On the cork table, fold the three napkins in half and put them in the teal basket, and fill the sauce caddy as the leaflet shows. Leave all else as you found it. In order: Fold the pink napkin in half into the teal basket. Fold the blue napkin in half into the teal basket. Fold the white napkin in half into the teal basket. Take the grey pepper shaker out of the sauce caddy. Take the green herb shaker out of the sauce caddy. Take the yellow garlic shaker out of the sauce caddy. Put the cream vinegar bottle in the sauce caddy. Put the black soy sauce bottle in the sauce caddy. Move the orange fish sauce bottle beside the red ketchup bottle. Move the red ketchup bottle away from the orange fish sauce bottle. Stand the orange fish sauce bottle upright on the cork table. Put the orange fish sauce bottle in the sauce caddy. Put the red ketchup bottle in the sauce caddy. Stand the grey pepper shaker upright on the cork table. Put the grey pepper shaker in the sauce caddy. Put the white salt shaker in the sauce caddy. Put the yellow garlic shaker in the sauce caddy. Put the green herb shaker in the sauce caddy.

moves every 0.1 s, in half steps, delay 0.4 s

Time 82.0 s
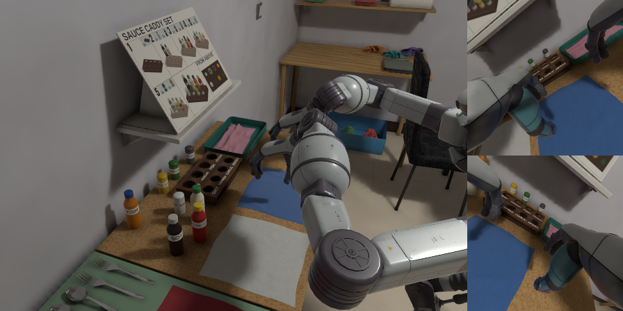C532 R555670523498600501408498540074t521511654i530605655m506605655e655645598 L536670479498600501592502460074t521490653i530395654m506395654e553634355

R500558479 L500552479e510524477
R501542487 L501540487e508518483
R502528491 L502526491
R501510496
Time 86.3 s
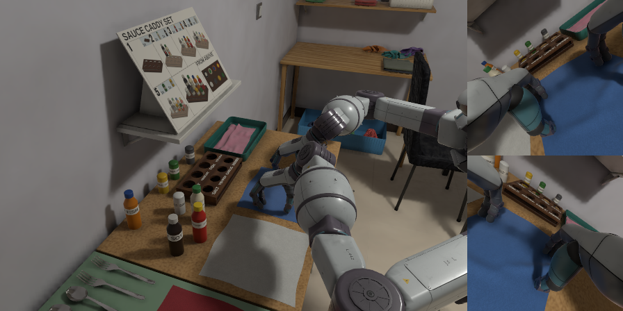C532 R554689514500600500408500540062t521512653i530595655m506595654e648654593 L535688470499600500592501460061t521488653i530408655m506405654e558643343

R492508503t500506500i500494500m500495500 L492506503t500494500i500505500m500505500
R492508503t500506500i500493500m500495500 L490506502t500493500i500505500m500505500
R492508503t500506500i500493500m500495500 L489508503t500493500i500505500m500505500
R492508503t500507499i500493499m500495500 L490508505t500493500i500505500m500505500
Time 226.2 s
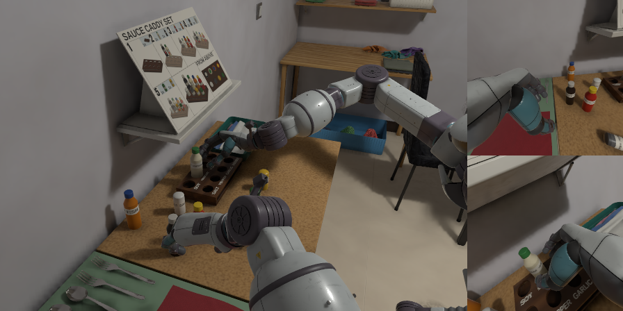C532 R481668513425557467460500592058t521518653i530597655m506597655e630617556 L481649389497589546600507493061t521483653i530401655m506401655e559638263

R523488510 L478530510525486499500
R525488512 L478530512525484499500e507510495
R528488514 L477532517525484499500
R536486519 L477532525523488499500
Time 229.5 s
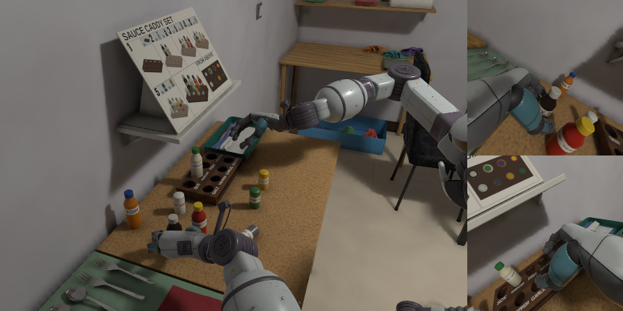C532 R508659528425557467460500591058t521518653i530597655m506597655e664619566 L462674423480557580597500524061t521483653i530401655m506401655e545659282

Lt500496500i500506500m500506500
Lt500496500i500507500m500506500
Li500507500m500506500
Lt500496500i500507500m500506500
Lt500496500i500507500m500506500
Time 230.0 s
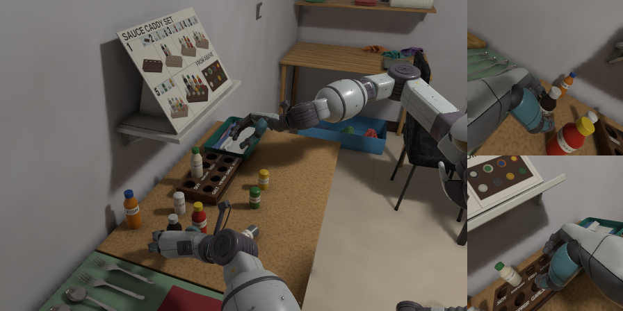C532 R508659528425557467460500591058t521518653i530597655m506597655e664619566 L462674423480557580597500524050t521477653i530406655m506406655e545659282

Lt500496500i500508500m500506500
Lt500496499i500504499m500502499
Lt501487497i500508497m500503498
Lt502479495i499512495m500505497
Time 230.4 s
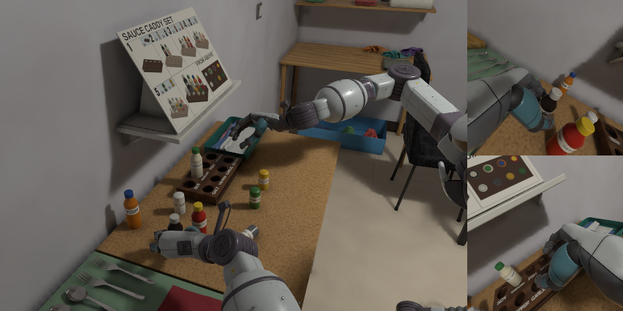C532 R508659528425557467460500591058t521518653i530597655m506597655e664619566 L462674423480557580597500524039t521474653i530415655m506413655e545659282

Lt502478495i499513496m500506498
L500500500t502478495i499515496m500507498
hold
Lm501507498
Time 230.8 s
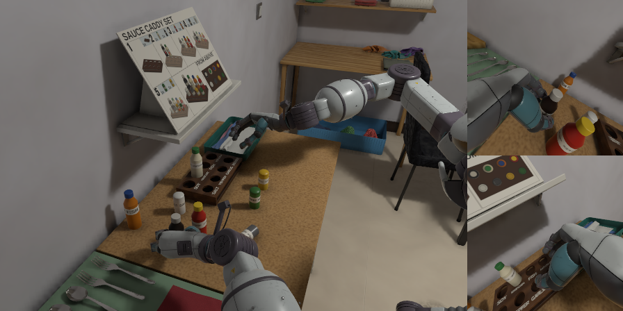C532 R508659528425557467460500591058t521518653i530597655m506597655e664619566 L462674423480557580597500524036t521473653i530417655m506415654e545659282

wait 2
L500494500
L500484500
L497468500
L497456500
L497442500
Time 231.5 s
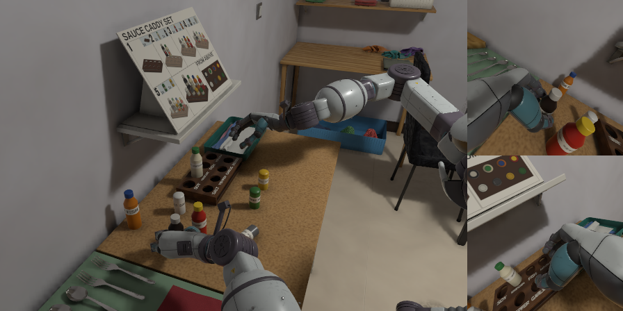C532 R508659528425557467460500591058t521518653i530597655m506597655e664619566 L462674423480557579597500524035t521472653i530417655m506415654e545659282

L497434500e492470503
L496432502e490466505
L496438504
L497448516
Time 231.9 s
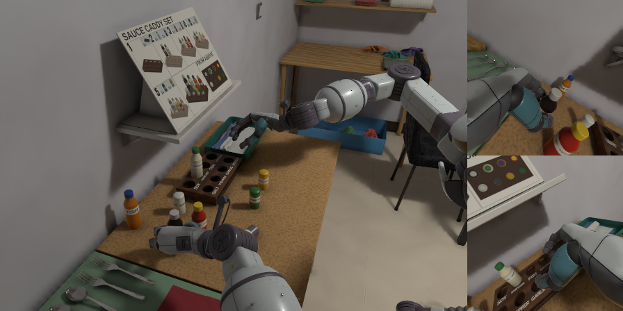C532 R508659528425557467460500591058t521518653i530597655m506597655e664619566 L461668424480557580597500524035t521472653i530417655m506415654e544657283

L499460528
L502474545
L507484558
L507490563e471498550
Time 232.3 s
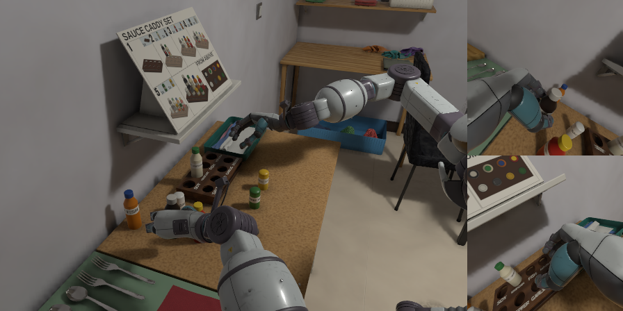C532 R508659528425557467460500591058t521518653i530597655m506597655e664619566 L460654425480557580597500524035t521472653i530417655m506415654e542651285

L509492565500502500500e473496551
L512496565e474498552
L516496563e476502554
L519498563e478504551
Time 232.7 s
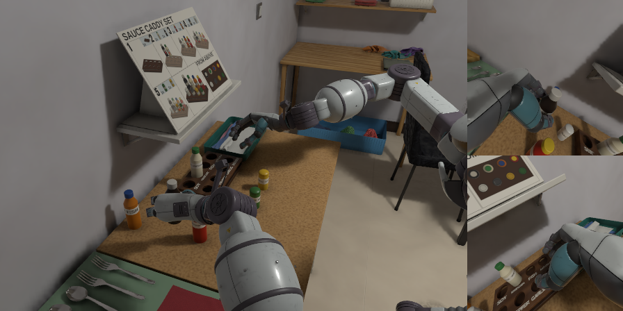C532 R508659528425557467460500591058t521518653i530597655m506597655e664619566 L461650435480557580597500524035t521472653i530417655m506415654e536651294

L520500561e480504552
L521500563e481504553
L523500561e481504553
L524500563e483502555
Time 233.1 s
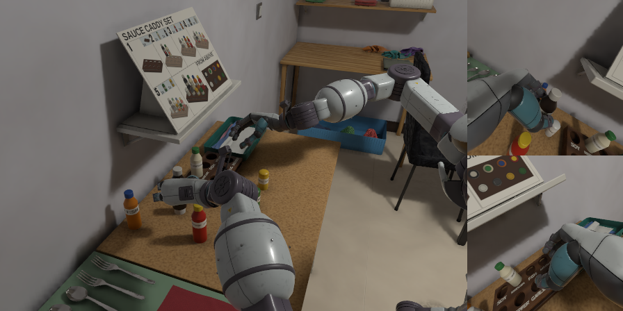C532 R508659528425557467460500591058t521518653i530597655m506597655e664619566 L464649447481557580597500523035t521472653i530417655m506415654e531651304

L521502563e484502553
L514502562e486502557
L507506561t501478495i500514496e486504560
L496510558e489504557
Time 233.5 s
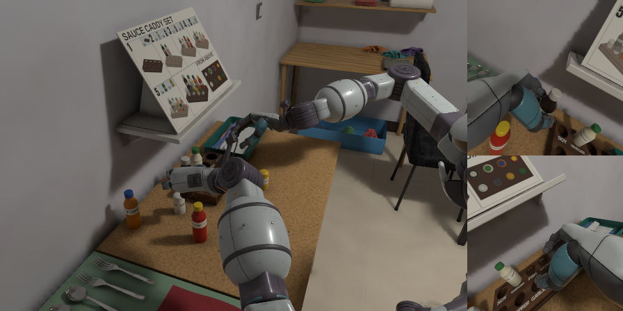C532 R508659528425557467460500591058t521518653i530597655m506597655e664619566 L469650461481557580597500523035t521472653i530417655m506415654e527652315

L487514559e490506556
L480516558e491506557
L477518558e493508558
L477520555e496508555
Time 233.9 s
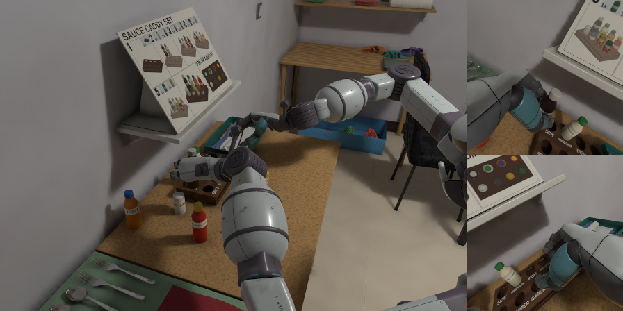C532 R508659528425557467460500591058t521518653i530597655m506597655e663619566 L470650472481557580597500523035t521472653i530417654m506415654e525652327

L478526548e497510548
L485534532
L490540518
L495532509
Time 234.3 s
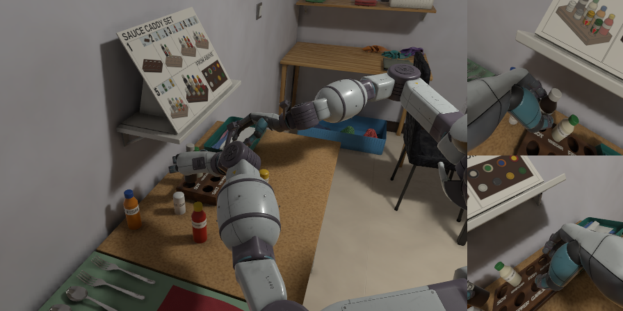C532 R508659528425557467460500591058t521518653i530597655m506597655e663619566 L466654484481558580597500523035t521472653i530418654m506415654e523653339

L497520503
L500508500
hold
hold
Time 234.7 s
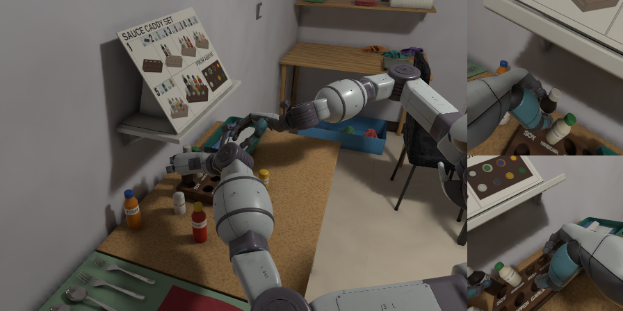C532 R508659528425557467460500591058t521518653i530597655m506597655e664619566 L463662491481557580597500523035t521472653i530418654m506415654e523657344

L500500500
hold
L500500500499500499500
L499500499498500496500
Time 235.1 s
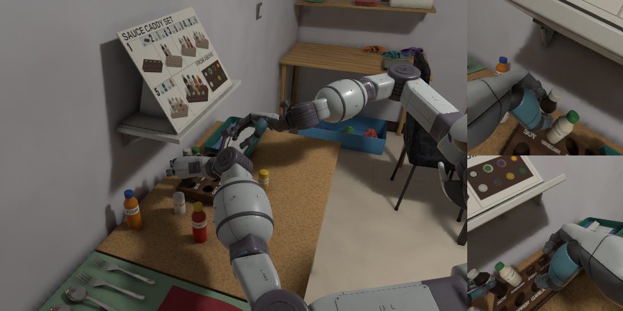C532 R508659528425557467460500591058t521518653i530597655m506597655e664619566 L463663491481557580597500523035t521472653i530418654m506415654e523658344

L499500499500500494500
L500500500500500494500
L500500500498500493500
L500500500498500493500
L501504499e499492499
L501506499
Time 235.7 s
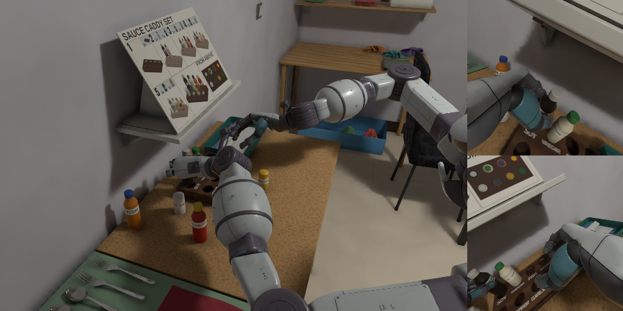C532 R508659528425557467460500591058t521518653i530597655m506597655e664619566 L463663491483558579597497523035t521472653i530418654m506415654e523658344

L499508499
L499508499t503478495m500507498
L500510500
L500510500
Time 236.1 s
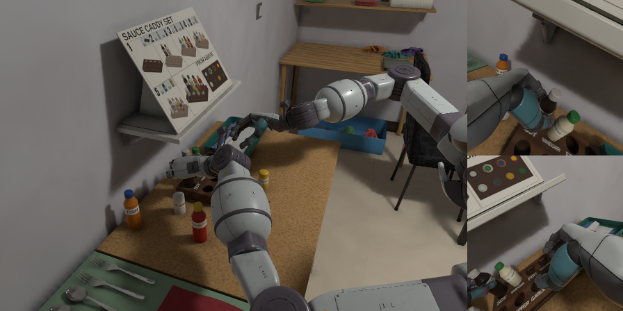C532 R508659528425557467460500591058t521518653i530597655m506597655e664619566 L463664491485559579597494523035t521472653i530418654m506415654e523657344

L500510500
L500508500
L501508499
L501508499
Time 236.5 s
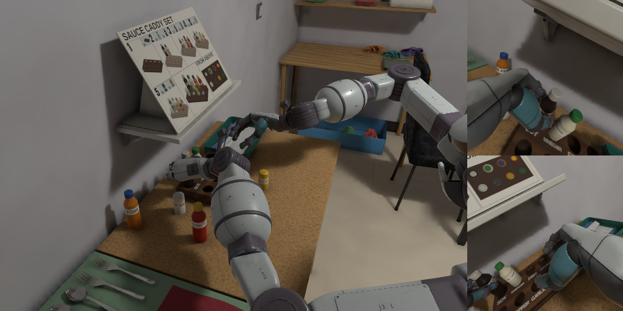C532 R508659528425557467460500591058t521518653i530597655m506597655e664619566 L463666491485559579597494523035t521472653i530417654m506415654e523658344

L500508500
L500508500
L500508500
L500508500
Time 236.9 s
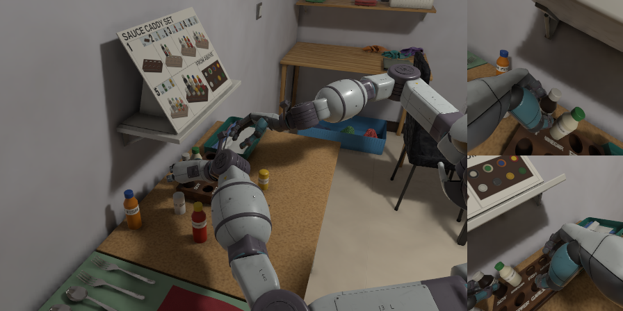C532 R508659528425557467460500591058t521518653i530597655m506597655e664619566 L463668491485559579597494523035t521472653i530417654m506415654e524659344

L500508500
L501510499
L501510499
L500510500
